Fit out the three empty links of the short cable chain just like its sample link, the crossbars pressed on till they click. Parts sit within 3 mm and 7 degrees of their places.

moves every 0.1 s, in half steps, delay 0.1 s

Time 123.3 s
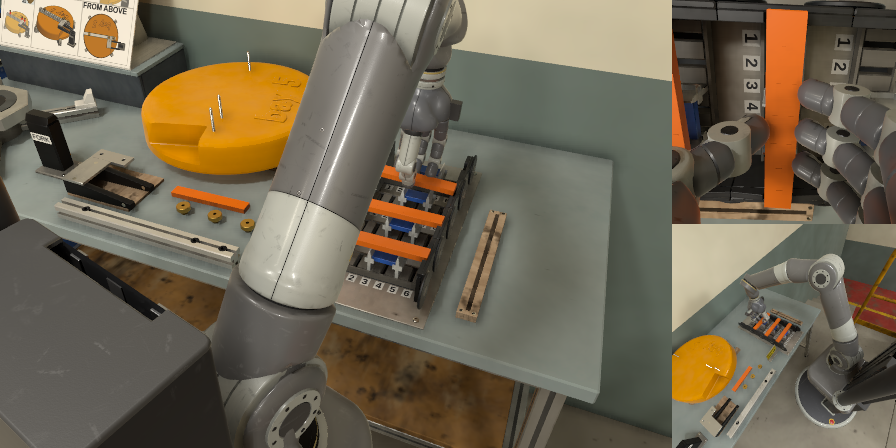C539 R536641466496600502540500592017t500477675i530518678m500518678r470518678e513537376

hold
R502500499
R504500498
hold
R500502500499500498500
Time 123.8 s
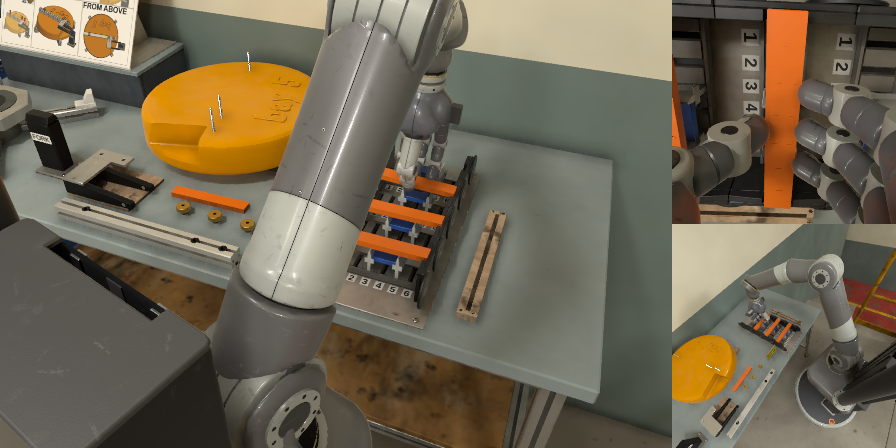C539 R537642465496600502540500592017t500477675i530518678m500518678r470518678e513537376

R500504500498500494500
R498506501498500494500
R498506501498500496500
R500508500
R500510500
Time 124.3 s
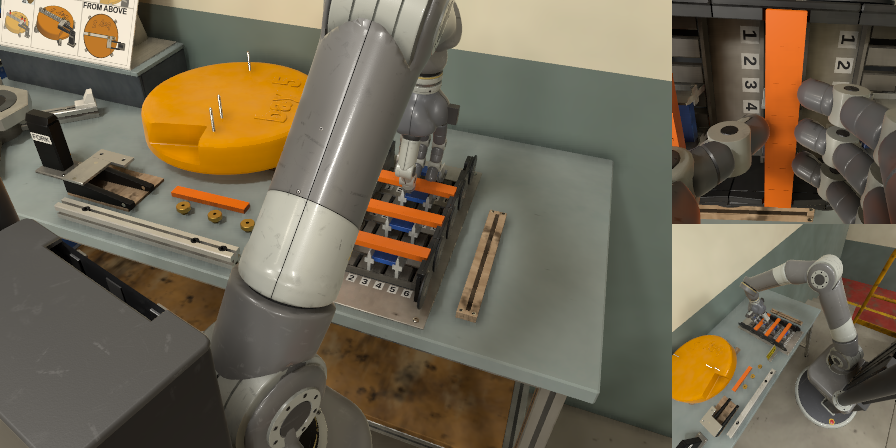C539 R536643465499600500540500592017t500477675i530518678m500518678r470518678e512537377

R500514500
R500514500
R500514500
hold
hold
